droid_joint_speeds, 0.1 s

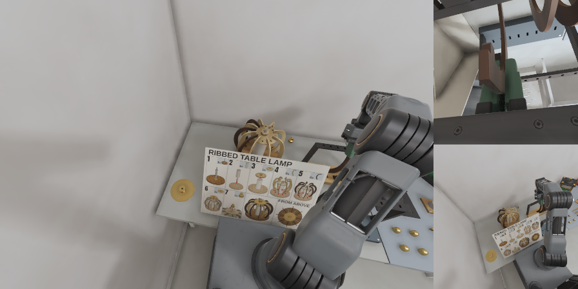R joints 29 37 78 -11 88 -23, 448 -258 229, -43 2 -90, -6 -100 0, 4. Torso joints 476. Base. Camera 14 179 737, 61 10 -79, 17 -99 0

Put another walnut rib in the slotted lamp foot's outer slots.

[-0.28, -0.52, 0.57, 0.37, 0.05, 0.73, 1.00, 0.000, 0.000, 0.000, 0.00]
